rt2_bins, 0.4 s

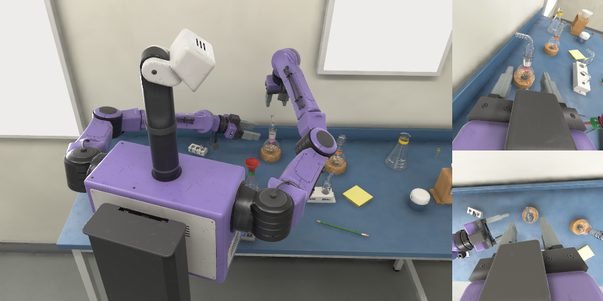R 697 -121 259, 31 15 -94, 43 -90 -1, 50. L 657 -53 137, 50 -78 -38, -84 -54 -1, 60. Base. Camera -581 -350 1047, 75 24 -62, 32 -95 1

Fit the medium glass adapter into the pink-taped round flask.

1 128 128 128 128 128 128 119 128 128 128 128 128 128 93 128 128 128
